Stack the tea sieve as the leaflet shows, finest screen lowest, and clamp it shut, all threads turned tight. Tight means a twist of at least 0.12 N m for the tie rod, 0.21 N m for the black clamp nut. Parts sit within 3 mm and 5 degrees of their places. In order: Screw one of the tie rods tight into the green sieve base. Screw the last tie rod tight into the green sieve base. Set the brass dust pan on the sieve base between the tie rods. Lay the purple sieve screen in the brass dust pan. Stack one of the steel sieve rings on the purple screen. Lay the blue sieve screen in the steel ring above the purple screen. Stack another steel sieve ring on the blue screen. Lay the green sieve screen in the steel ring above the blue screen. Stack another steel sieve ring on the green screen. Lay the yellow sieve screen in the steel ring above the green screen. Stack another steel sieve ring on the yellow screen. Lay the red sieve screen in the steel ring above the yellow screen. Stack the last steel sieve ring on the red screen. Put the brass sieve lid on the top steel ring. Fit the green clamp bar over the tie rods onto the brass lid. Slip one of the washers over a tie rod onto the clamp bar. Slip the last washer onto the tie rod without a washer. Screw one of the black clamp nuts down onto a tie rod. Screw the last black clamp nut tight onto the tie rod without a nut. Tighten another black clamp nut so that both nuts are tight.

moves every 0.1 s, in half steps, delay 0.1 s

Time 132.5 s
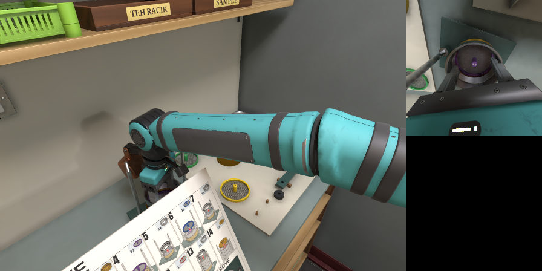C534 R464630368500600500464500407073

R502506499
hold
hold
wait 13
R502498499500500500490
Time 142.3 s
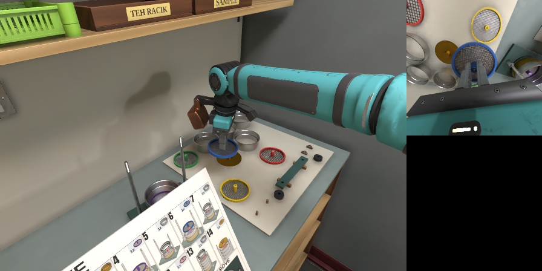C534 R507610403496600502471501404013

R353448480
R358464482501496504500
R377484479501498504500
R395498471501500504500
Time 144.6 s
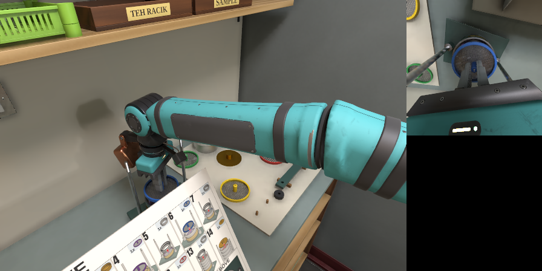C534 R464619368500600500464500407013

hold
hold
R503508501
R503520501
R503532501
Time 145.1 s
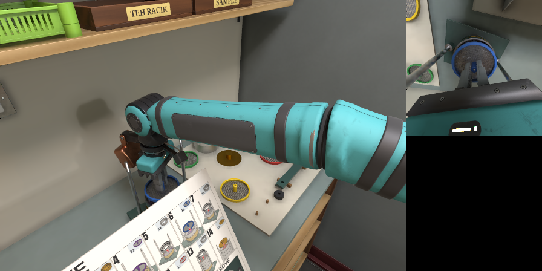C534 R464619368500600500464500407013

R500534500
R502532499
R502528499
R504518499
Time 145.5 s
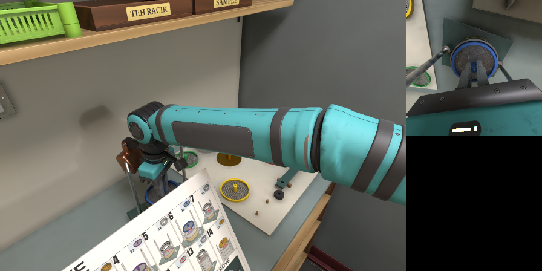C534 R464625368500600500464500407013

hold
hold
R502500499
hold
R502500499500500500519
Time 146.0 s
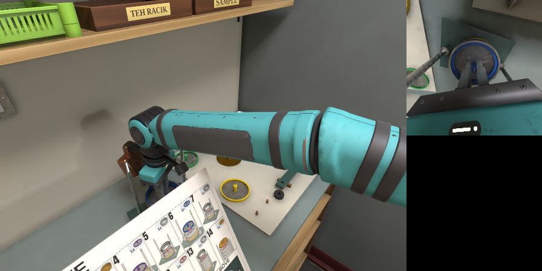C534 R464628368500600500464500407013

hold
R502496499
R502480499
R504464500502502499512
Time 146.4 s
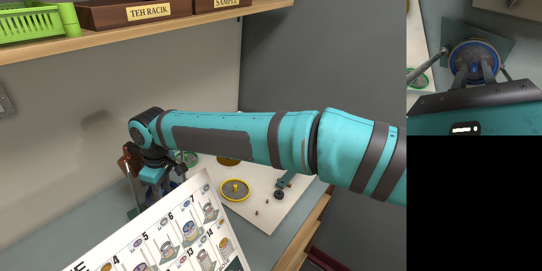C534 R464628368500600500464500407032

R504454505502500499500
R506448515501498497514
R511448534499492496500
R517450556498488494500
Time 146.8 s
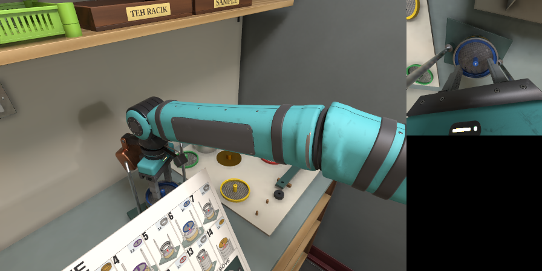C534 R465621369501600500464501407058

R526454576498486494500
R532462591498486494500
R535480607499484496500
R535500617499482498500
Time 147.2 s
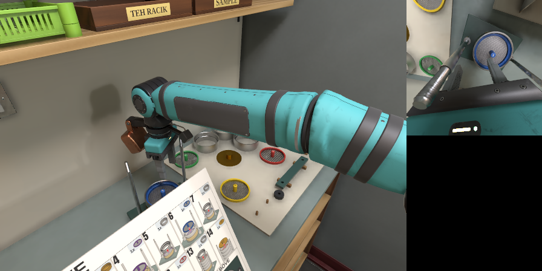C534 R468614382504600499472500404058

R541518628500478500500
R547530635502474500500
R556538637502470502500
R560542638502468502500
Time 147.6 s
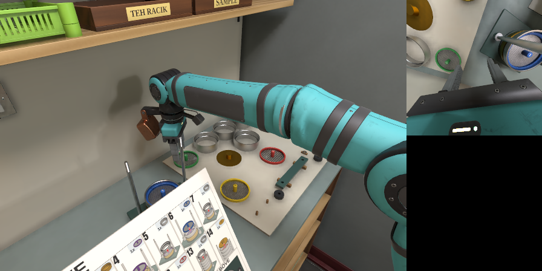C534 R475617404505600499485500401058

R563544637500466504500
R564542636500464504500
R563542633500464504500
R562538626502464504500
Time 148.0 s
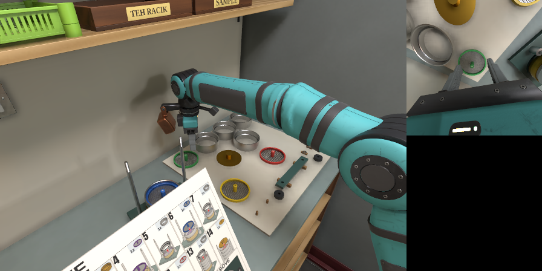C534 R486625428502600500506500400058

R555532611502468502500
R545526593502474502500
R533518570500482502500
R524514547500488502500
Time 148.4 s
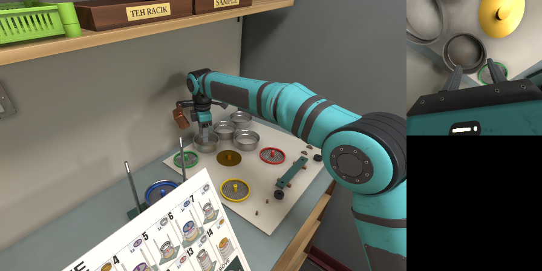C534 R494631447501600500524500403058

R514504524
R506500510502496501500
hold
hold
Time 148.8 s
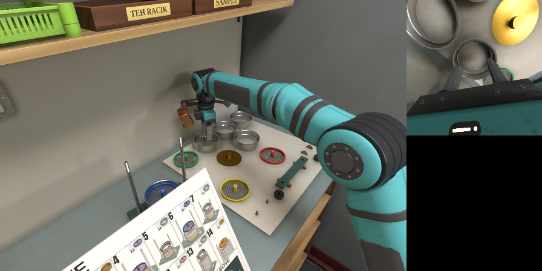C534 R497632452500600500528500404058

R501498498
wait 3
R499498496
hold
hold
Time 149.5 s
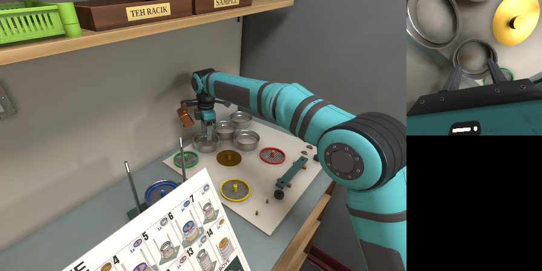C534 R497632451500600501528501404058

hold
hold
R501510498
R501522498
R501538498
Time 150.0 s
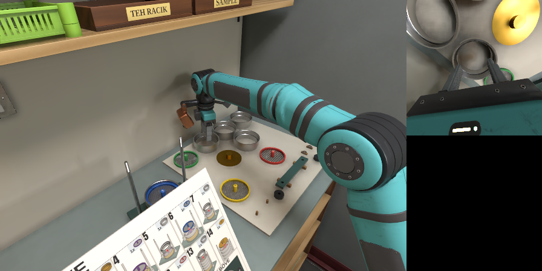C534 R496633451500600501528501404058

R501544498
R501542498
R501534496
R501520498
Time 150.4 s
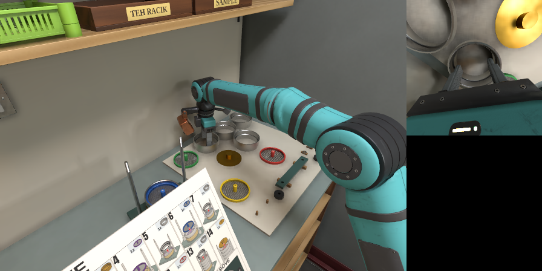C534 R496641451500600500528501404058

R501508498500500500526
hold
R501500498
R501500498
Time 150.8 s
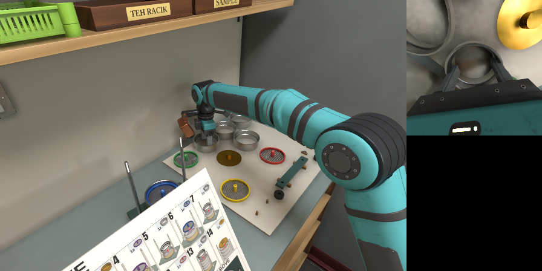C534 R496643451500600500528500404072

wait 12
R501484498
R501470498
R497452491500502500500
R491446481500506500500
R478448462500512500500
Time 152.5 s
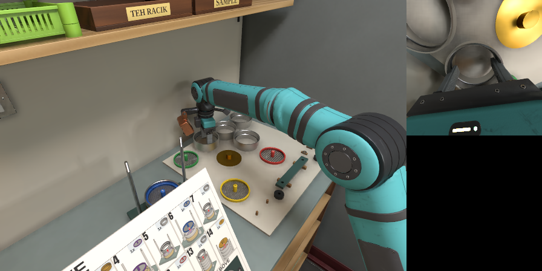C534 R496639451500600500528500404073

R465454440498518499500
R448452414499524498500
R436444395500530498500
R429436382500534500500
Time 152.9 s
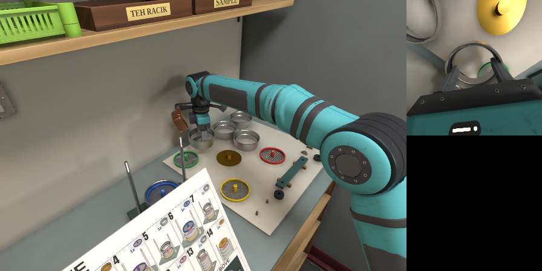C534 R491631442500600500519500402073

R425434376500538500500
R425436373500538500500
R425438371500538500500
R425440370500536502500
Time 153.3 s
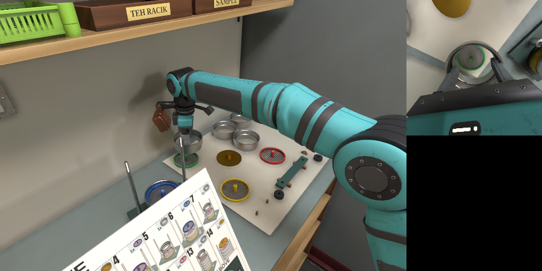C534 R478621422501600500498500400073

R427446369500534502500
R434460368500532502500
R445474368498530502500
R461492372499524504500
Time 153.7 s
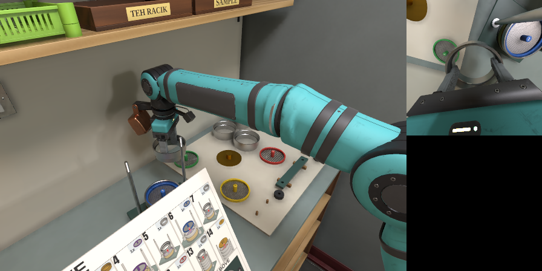C534 R465612400501600501477501403073

R482506378499518504500
R504518389501510502500
R520522406500506500500
R526520426
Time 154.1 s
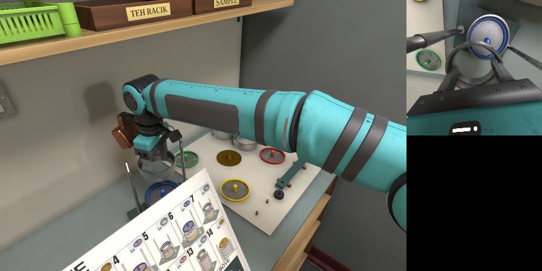C534 R460613379499600501465501406073

R523514448497502499500
R516508470
hold
hold
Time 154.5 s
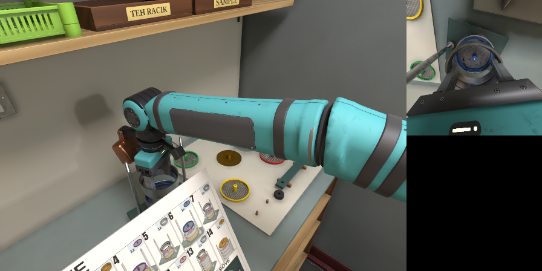C534 R464616368500600500464500407073

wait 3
R503496501
R504494500
hold
R504496500
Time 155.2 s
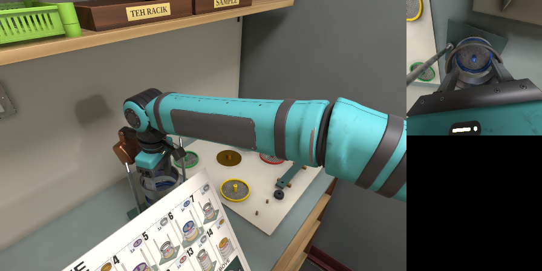C534 R464616368500600500464500407073

hold
hold
R502496499
hold
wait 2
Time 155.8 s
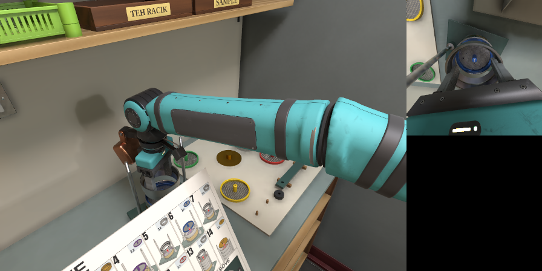C534 R464616368500600500464500407073

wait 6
R504506499
R504518499
R504528499
R504532499
R504530499
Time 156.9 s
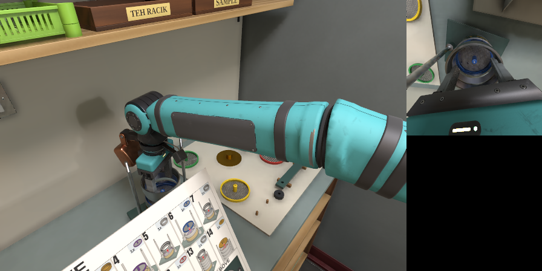C534 R464619368500600500464500407073

R504526499
R502516499
hold
hold
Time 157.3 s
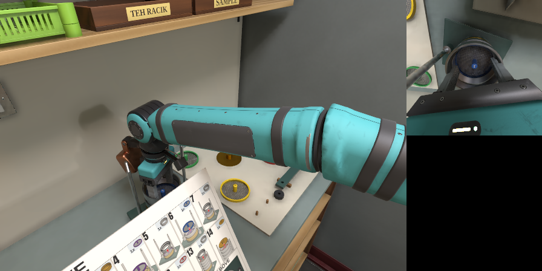C534 R465624368500600500464500407073

hold
hold
R502500499
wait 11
R502498499500500500460
R502494499
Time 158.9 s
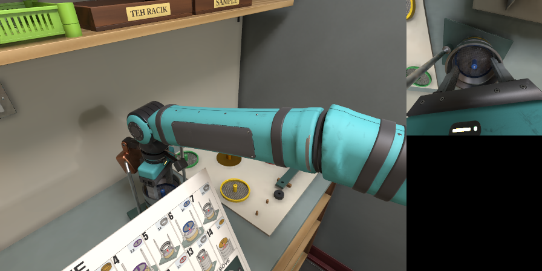C534 R464624368500600500463500407071

R502480499
R502464499
R503450501
R502446506500498500500
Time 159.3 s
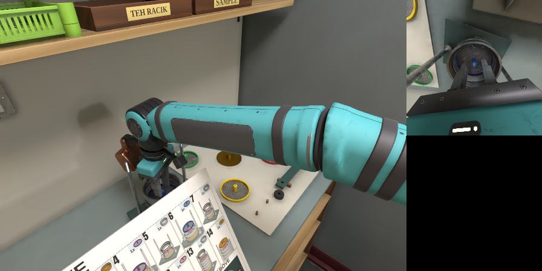C534 R464621368500600500463501407033

R505454524500492500500
R510468543499486498500
R516480575499476496500
R520486599498470494500
